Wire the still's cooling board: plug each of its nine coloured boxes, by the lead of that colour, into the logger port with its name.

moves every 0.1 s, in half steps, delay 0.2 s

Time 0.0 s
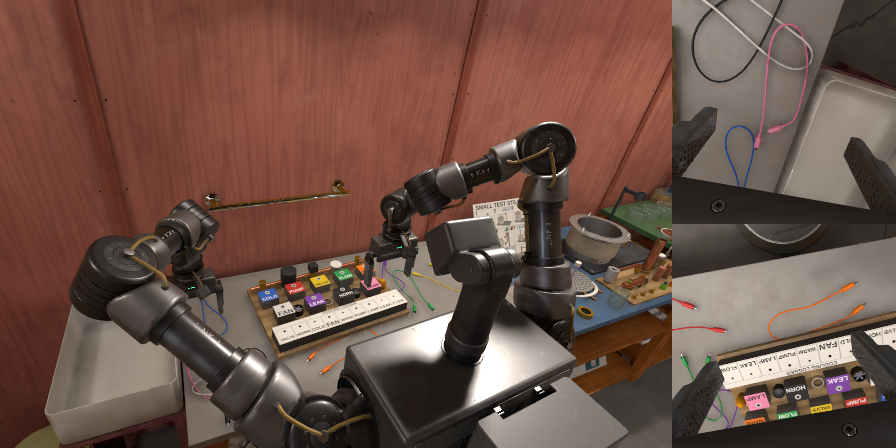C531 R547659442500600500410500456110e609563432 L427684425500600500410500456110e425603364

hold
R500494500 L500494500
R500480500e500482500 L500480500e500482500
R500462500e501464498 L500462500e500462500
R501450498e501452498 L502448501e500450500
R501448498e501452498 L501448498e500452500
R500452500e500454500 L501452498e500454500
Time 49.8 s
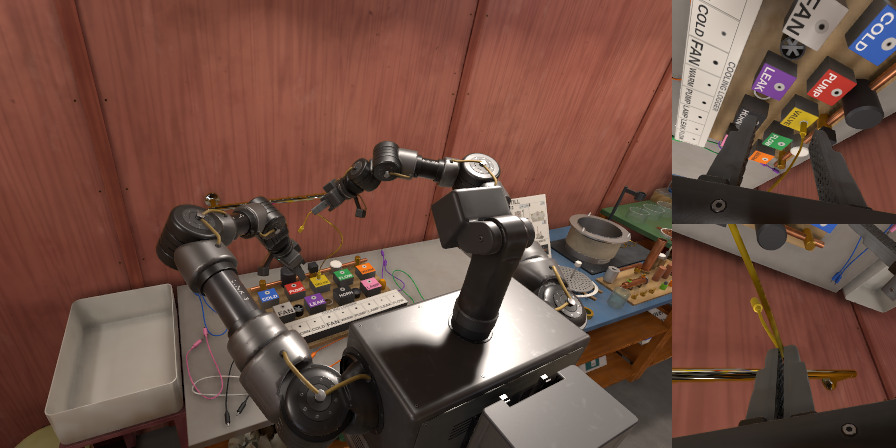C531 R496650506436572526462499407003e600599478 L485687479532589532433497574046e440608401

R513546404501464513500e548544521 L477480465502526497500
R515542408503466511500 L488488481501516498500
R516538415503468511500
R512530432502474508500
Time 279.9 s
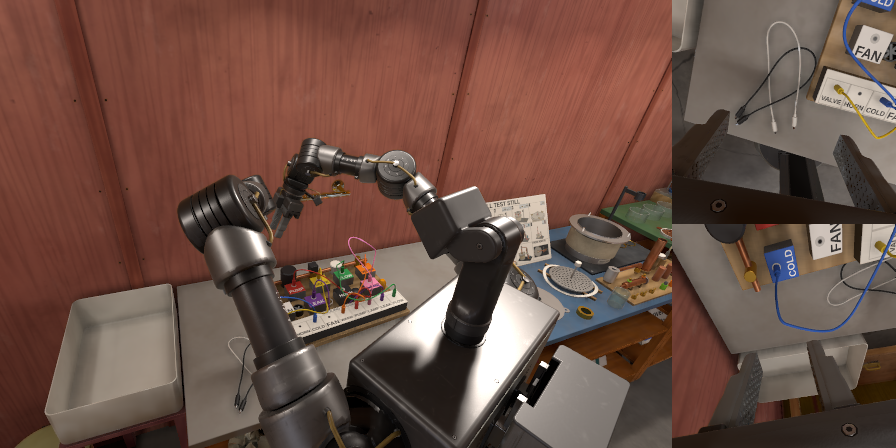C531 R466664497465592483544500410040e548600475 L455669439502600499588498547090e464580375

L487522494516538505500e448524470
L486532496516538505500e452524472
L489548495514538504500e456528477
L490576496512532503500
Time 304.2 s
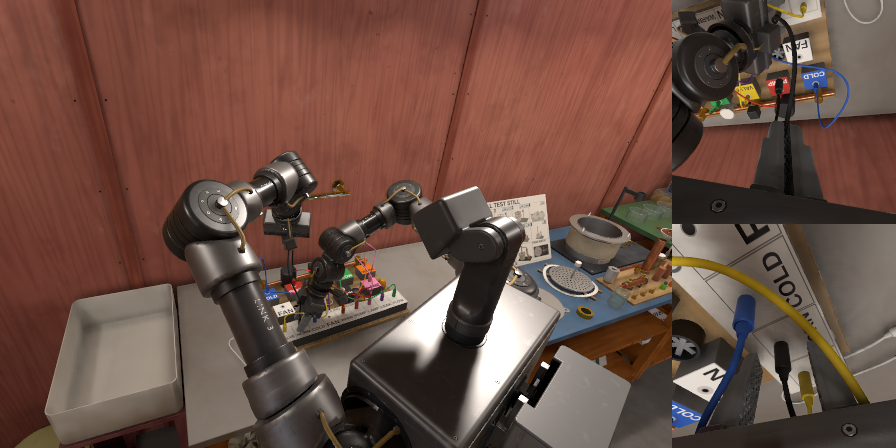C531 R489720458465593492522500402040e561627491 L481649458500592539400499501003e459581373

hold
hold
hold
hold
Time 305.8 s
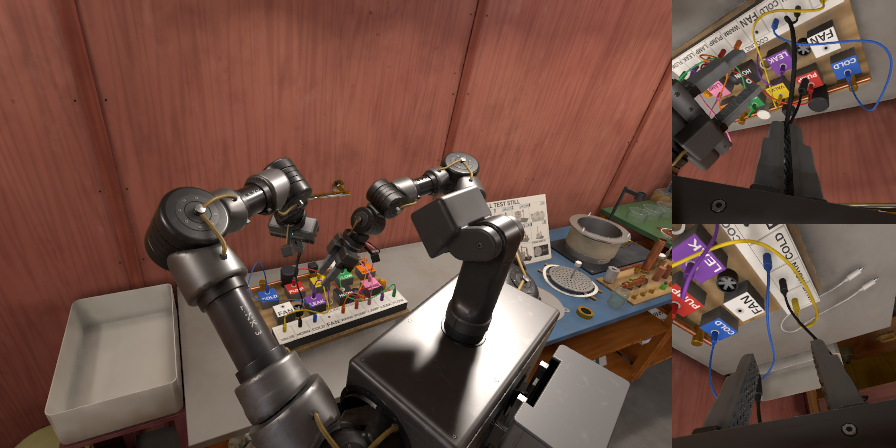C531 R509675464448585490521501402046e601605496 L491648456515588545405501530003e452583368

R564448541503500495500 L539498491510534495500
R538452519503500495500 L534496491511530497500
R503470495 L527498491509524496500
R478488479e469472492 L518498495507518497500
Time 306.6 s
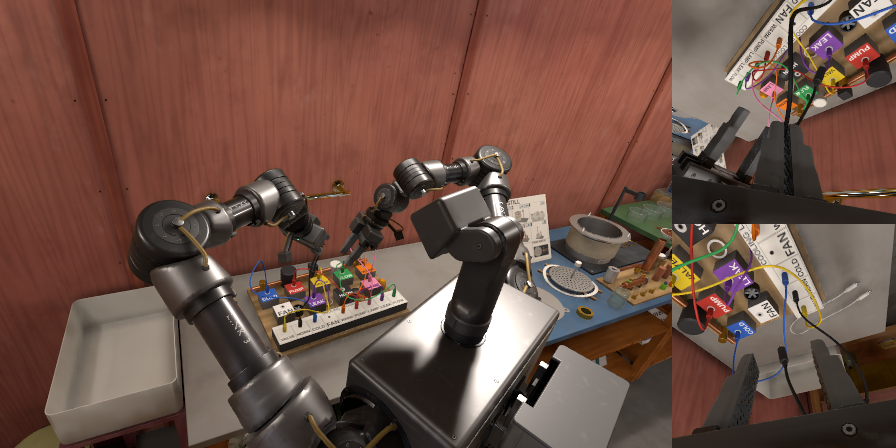C531 R520663469451587492521503402046e613598493 L500648453533582547418500558003e447587366

hold
hold
hold
R497500501 L498500499
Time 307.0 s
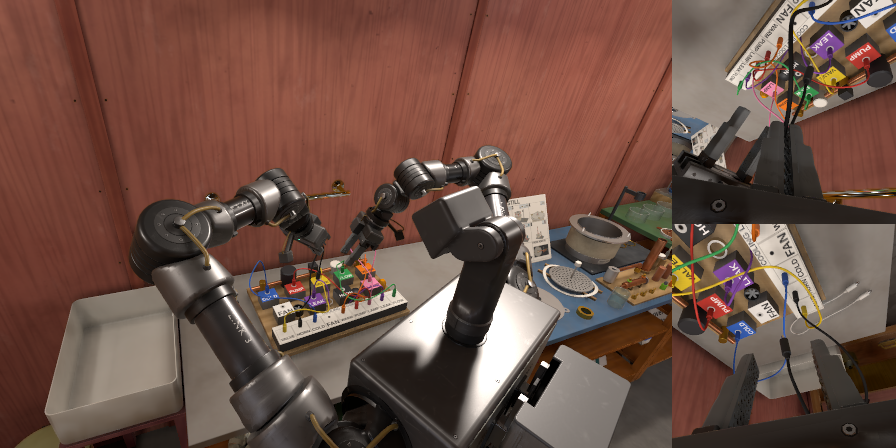C531 R520663469451587492521503402046e613598494 L501648453532582546418500558003e447587366

L498500499
hold
hold
hold
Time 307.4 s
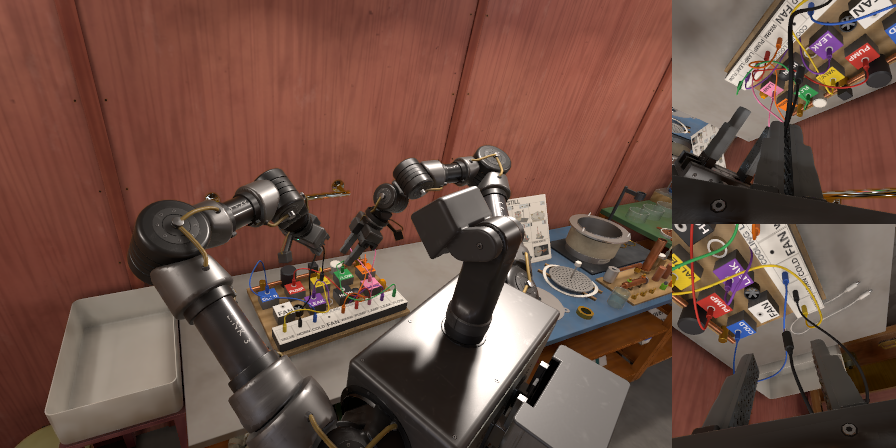C531 R520664469451587492521503402046e612599494 L500648453532582547418500558003e447587366

L500500500
hold
hold
hold
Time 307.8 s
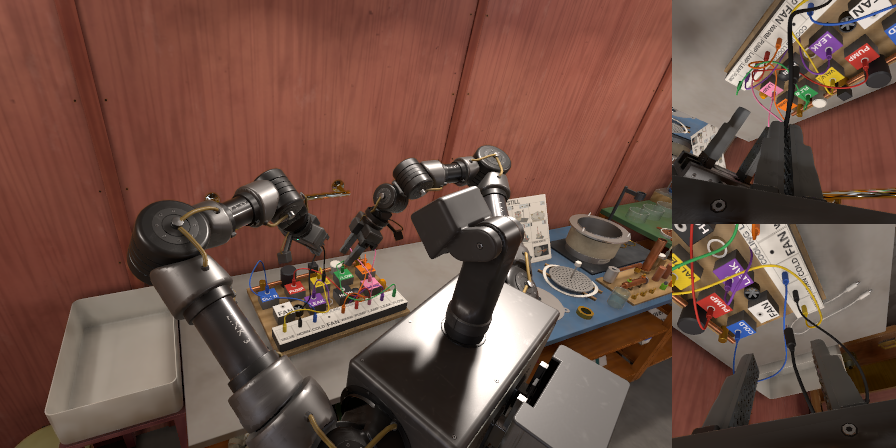C531 R520664469451587492521503402046e612599494 L500648453532582547418500558003e447587366

hold
hold
hold
hold
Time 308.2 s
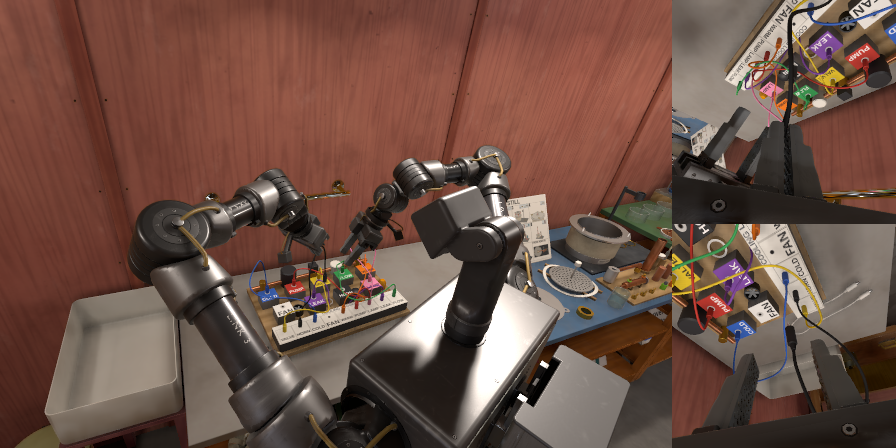C531 R520664469451587492521503402046e612599494 L500648453532582546418500558003e447587366

hold
hold
hold
hold
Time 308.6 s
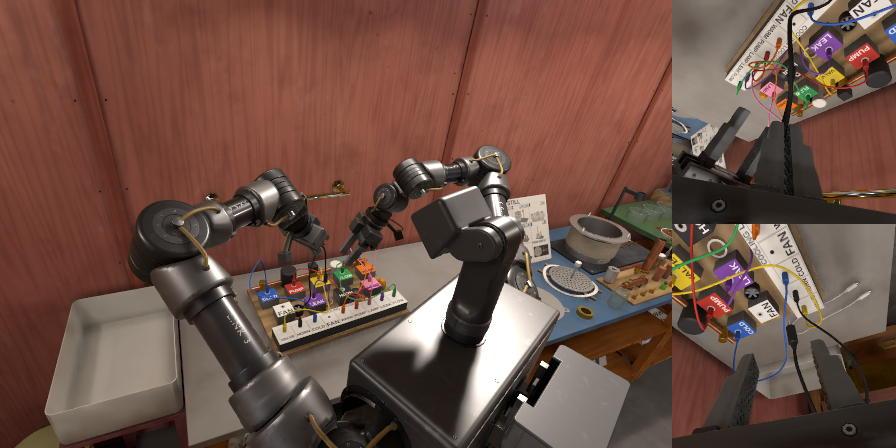C531 R520664469451587492521503402046e612599494 L500648453532582546418500558003e447587366

R481522493
R463546488501500503500
R447566483
R442566483
R450558485501500503500
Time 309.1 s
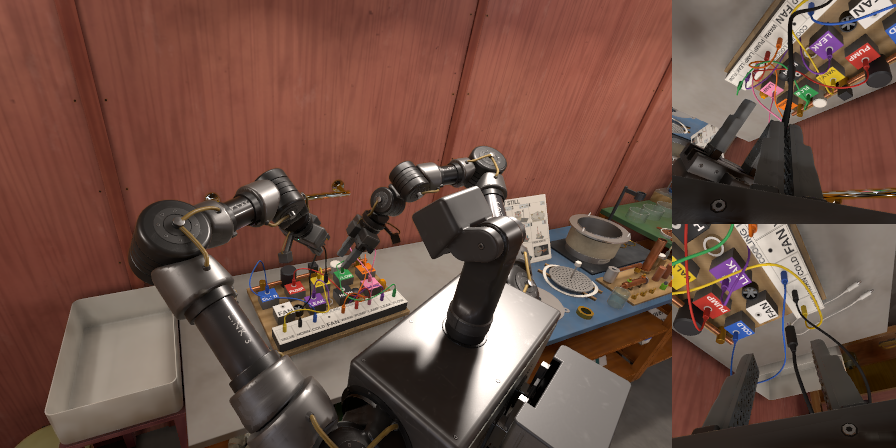C531 R517667468451587492521503402046e608600495 L501648453532582547418499558003e447587366

R463544488
R483524494
hold
hold
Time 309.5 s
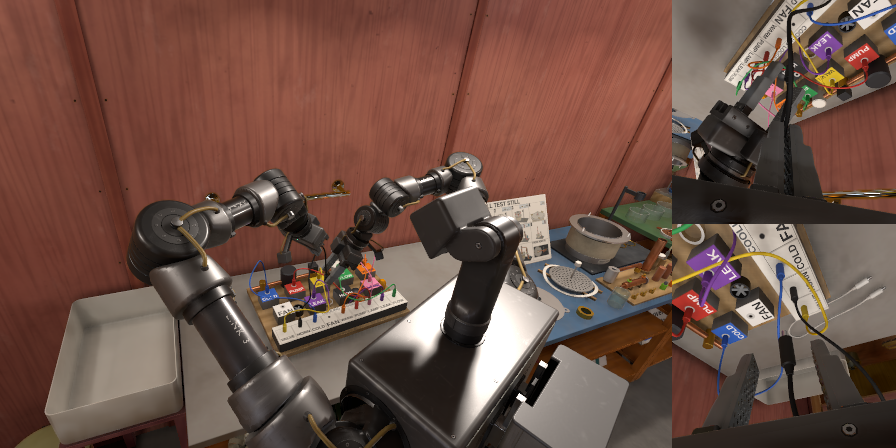C531 R506680465449586493521504402046e595607497 L500648453532582546418500558003e447587366

hold
hold
hold
hold
hold
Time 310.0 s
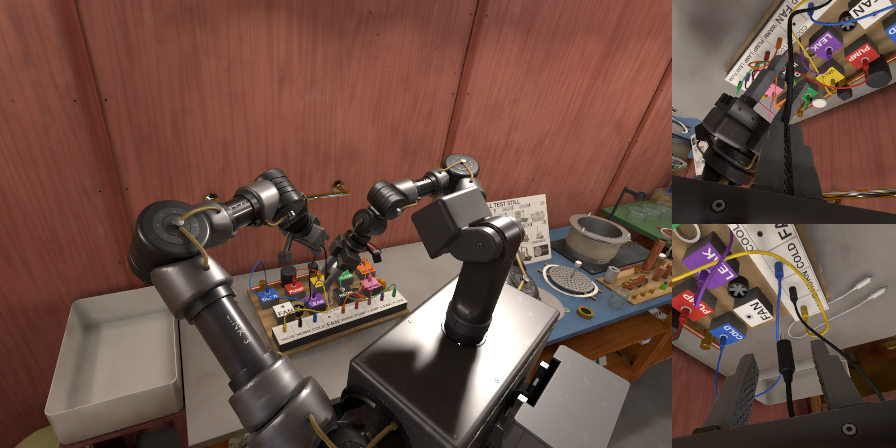C531 R506680465449586493521504402046e595607497 L500648453532582546418500558003e447587366

hold
R500498500500500500460
R500498500500500500460
R500500500500500500460
R500500500500500500466
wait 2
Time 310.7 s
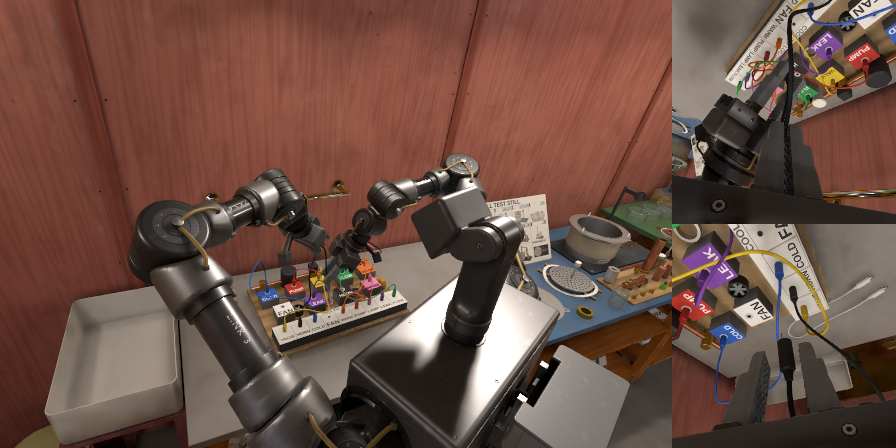C531 R506680465449586493521504402019e595607497 L500648453532582546418500558003e447587366

hold
R501500498
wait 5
L500500500500500500540
L500500500500500500540
L500500500500500500540
L500500500500500500540
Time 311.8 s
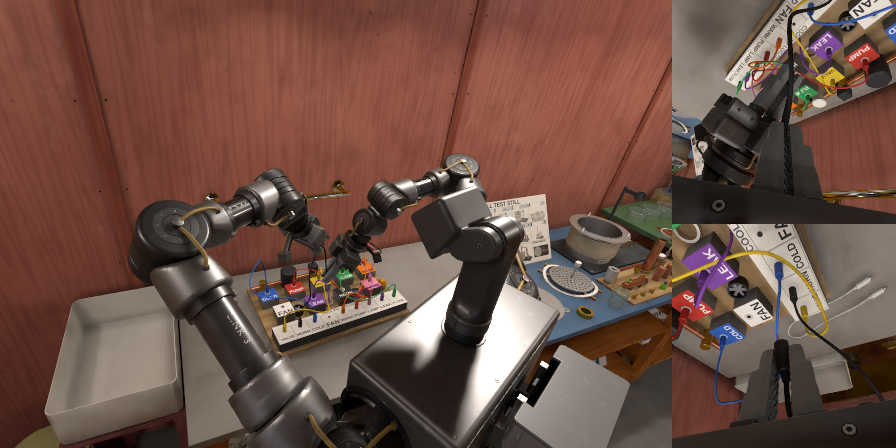C531 R506680465449586493521504402011e595607497 L500648453532582546418500558003e447587366

L501500498500500500540
L501500498500500500540
L500500500500500500540
L500500500500500500528
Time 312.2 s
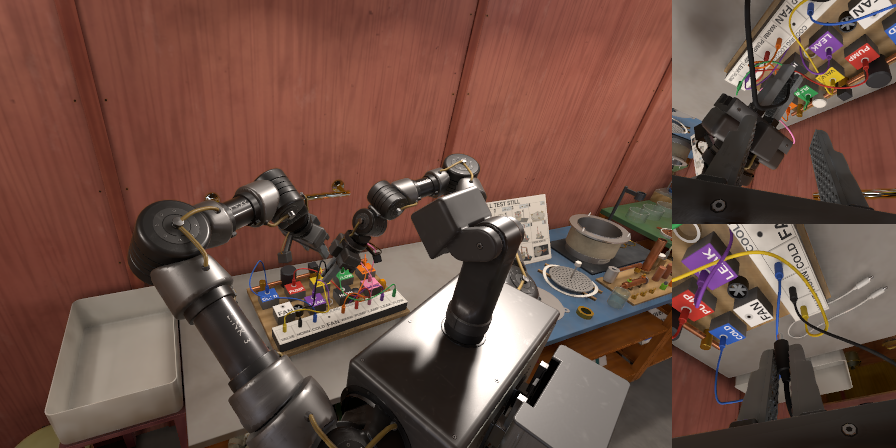C531 R506680465449586493521504402011e595607497 L500648453532582546418500558054e447587366

hold
hold
hold
hold
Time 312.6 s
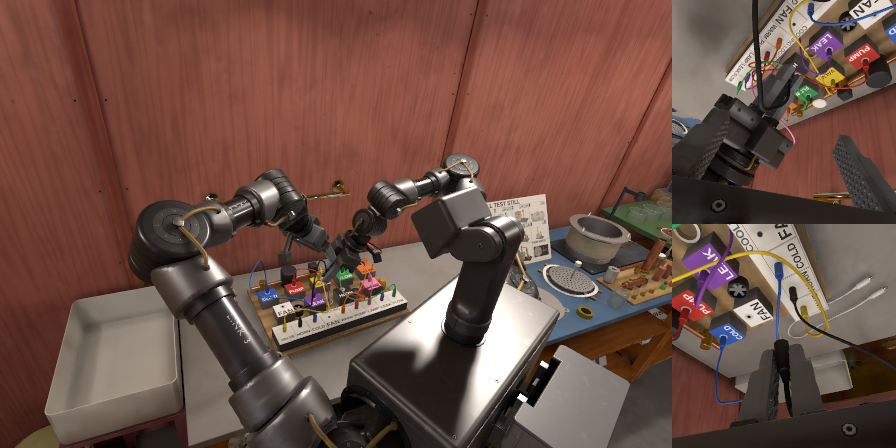C531 R506680465449586493521504402011e595607497 L500648453532582546418500558090e447587366

L496482495
L490450486
R507490516e517492499 L481424478499504502500
R518472542499500502500e545494500 L472416473500510504500
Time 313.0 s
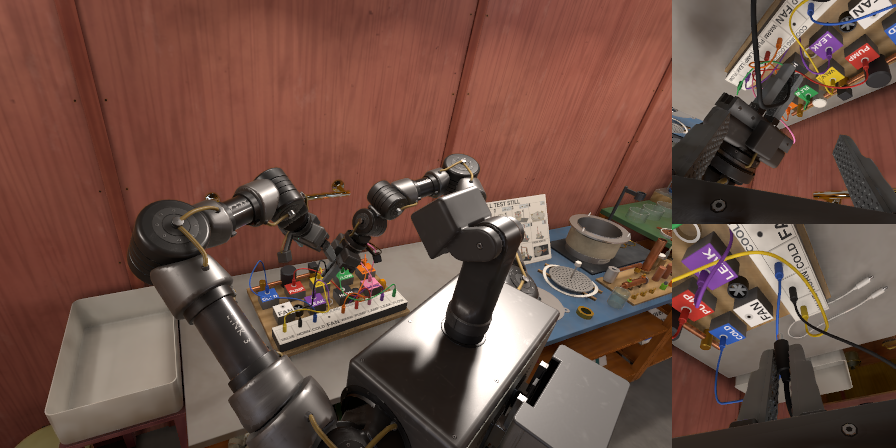C531 R506680465449586493521504402011e595607497 L500646453533582546418500558090e447587366

R531466574496502502500e572502503 L464444475497520508500
R541478597e582514505 L459490483496528514500
R544496610496500502500e578526504 L453532492495534516500
R543512612496500502500e569530503 L451546495495536516500
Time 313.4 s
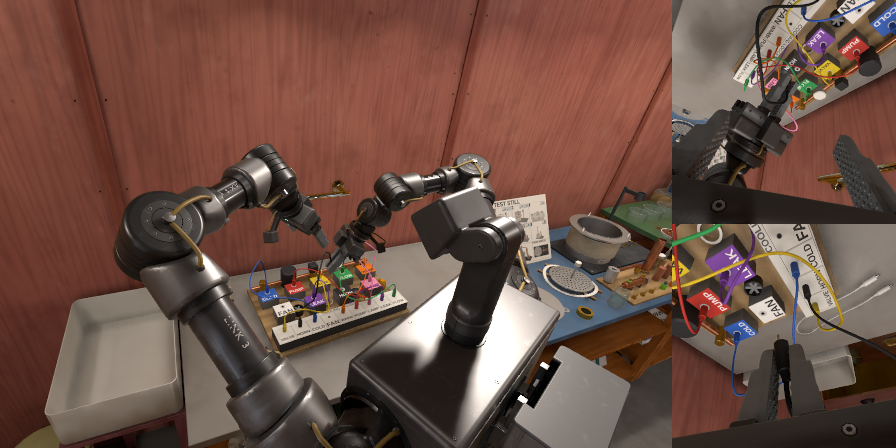C531 R510675474448585492521503402011e603606497 L494633448533584543424497565090e448579359

R542530607496500502500e554536504 L449546494495536516500
R537550594e540538504 L451546491495536518500
R530574569499500502500e522546507 L453544489495536518500
R518598542e506550509 L451544491494536517500
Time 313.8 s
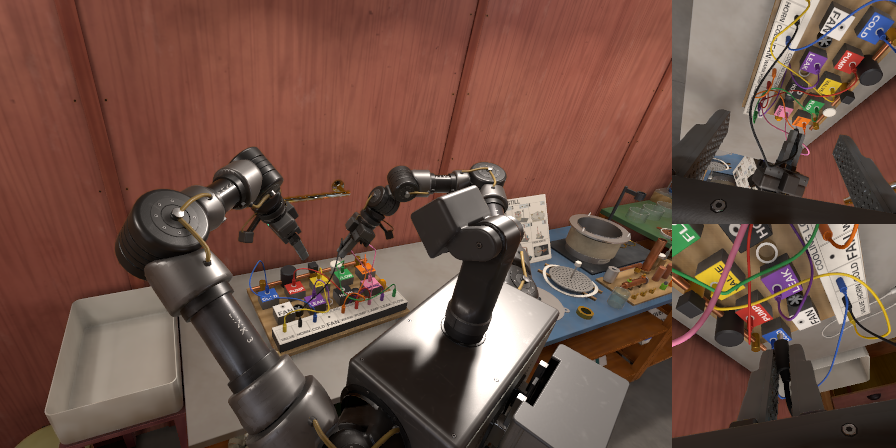C531 R518679496447584489521500402011e616612498 L485641447533589532442493581090e449579360

R507614519e498554511 L450544492495536516500
R501620506e489554510 L450546492495536516500
R499606497 L449546491497536517500
R501586498 L449544491495538518500
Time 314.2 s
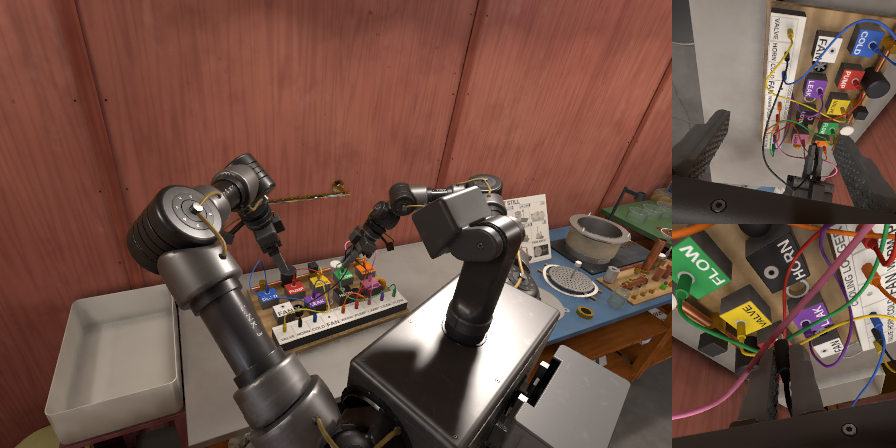C531 R522698503447584488521500402011e618621499 L475650445529593521465490593090e451579363

R501556498 L450542492495538518500
L450542492494536517500
R500508500 L457538494496530514500
L464532494497526512500
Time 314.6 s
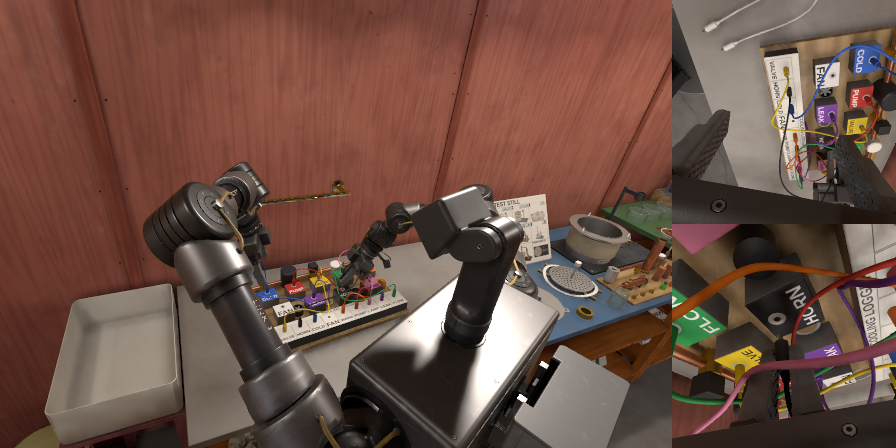C531 R522713503446584489521500402011e616630500 L465659444522597512491490599090e456580368

L475522494499518509500
hold
hold
hold
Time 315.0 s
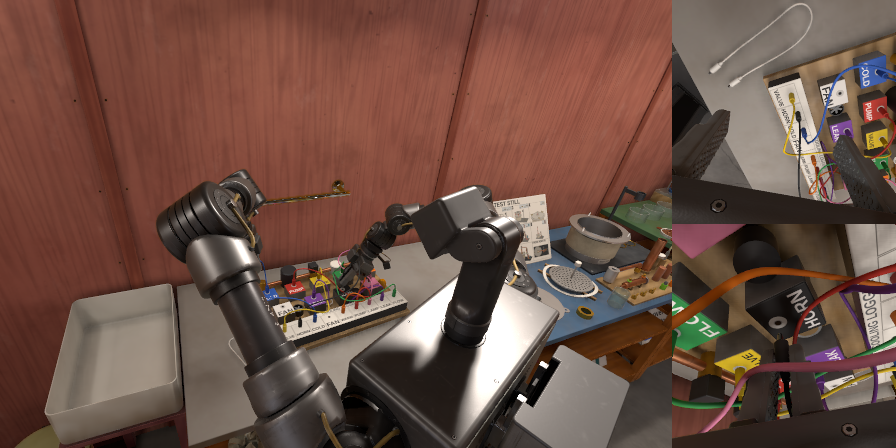C531 R522714503447584489521500402011e616631500 L459664443517598506507492599090e458581372

hold
hold
hold
hold
